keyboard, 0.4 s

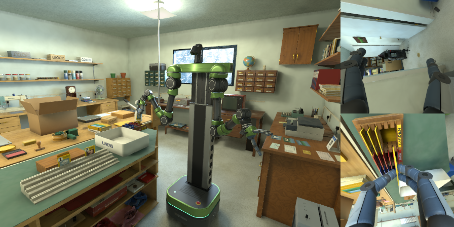R -323 408 1830, -15 91 -39, 83 -10 -55, 0, tips 0 -8 144, 12 7 146, -12 7 146. L 550 390 970, 30 31 -90, -10 95 29, 126, tips 0 75 145, 12 -74 147, -12 -74 147. Base. Camera 587, 0 22 98, 100 -1 0

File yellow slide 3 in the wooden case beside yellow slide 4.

R> a1 f39 w18
